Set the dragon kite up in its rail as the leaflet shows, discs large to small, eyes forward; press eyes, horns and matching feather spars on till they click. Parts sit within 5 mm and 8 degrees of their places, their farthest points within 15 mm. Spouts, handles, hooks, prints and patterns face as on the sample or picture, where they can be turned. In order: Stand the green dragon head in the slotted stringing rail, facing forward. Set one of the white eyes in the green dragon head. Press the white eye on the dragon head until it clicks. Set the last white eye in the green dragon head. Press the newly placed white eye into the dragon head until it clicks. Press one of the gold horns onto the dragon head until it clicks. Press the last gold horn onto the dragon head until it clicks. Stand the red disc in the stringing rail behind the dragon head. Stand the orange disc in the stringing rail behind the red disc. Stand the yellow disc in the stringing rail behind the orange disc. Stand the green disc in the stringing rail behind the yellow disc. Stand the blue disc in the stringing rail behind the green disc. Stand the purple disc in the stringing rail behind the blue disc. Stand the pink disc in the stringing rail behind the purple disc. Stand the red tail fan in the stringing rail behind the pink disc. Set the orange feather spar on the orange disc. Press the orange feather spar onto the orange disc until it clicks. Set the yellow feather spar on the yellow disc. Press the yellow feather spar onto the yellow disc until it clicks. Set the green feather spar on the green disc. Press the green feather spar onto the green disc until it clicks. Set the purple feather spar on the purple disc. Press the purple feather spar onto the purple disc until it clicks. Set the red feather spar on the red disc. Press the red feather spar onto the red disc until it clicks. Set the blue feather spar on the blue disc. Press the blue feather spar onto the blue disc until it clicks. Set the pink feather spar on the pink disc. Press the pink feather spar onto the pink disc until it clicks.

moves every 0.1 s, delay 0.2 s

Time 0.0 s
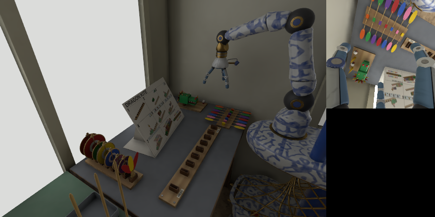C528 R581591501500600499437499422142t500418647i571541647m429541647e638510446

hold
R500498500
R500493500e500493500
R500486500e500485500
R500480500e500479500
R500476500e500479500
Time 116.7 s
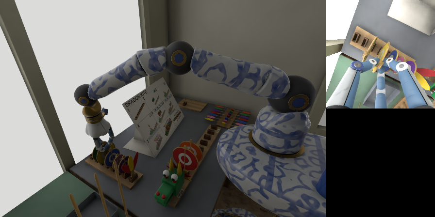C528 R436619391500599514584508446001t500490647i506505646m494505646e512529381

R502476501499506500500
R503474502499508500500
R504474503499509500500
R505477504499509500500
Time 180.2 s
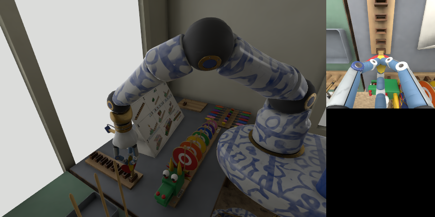C528 R465623374500600499589500546001t500492646i507503646m492505647e522515339

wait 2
R500492500
R500485500
R501483500
R504486502500499500500
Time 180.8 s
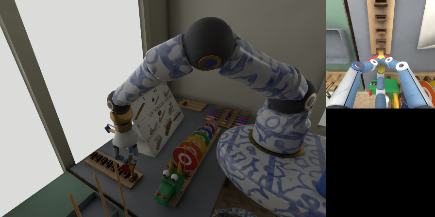C528 R465622374500600499589500546000t500493646i506503646m492505646e523514339

R513489507500496500500
R522493514500493500500
R532495523500488499500
R538496532500484499500e511479515
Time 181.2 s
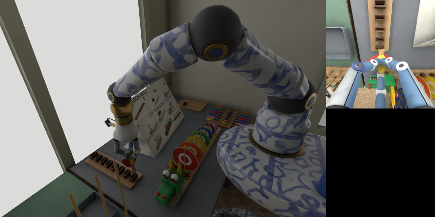C528 R467616375500600499588500548000t500493646i506503646m492505646e526509340

R540497538500482500500
R539498540500482500500
R537498541501482499500
R535498542501481499500
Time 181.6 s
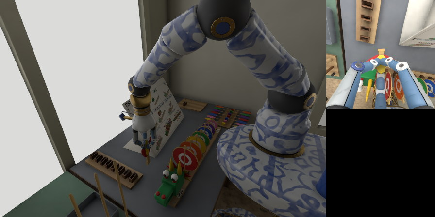C528 R482614388500600499575501566000t500493646i506503646m492505646e530500347

R534499544500481500500
R534499545500481500500
R534499545500482499500
R534499544501481499500
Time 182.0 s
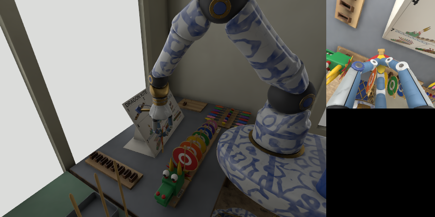C528 R497614406500600499555501584000t500493646i506503646m492505646e534494361

R533499545501481500500e507497531
R534499544500482500500
R535499544500482500500
R534499543501482500500
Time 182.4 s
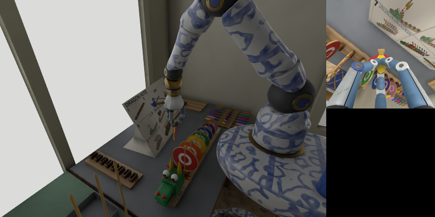C528 R512613425500600500530500595000t500493646i506503646m492505646e537491375

R536498542501481499500
R538498540500481499500
R541498538500481500500
R544498535501482500500
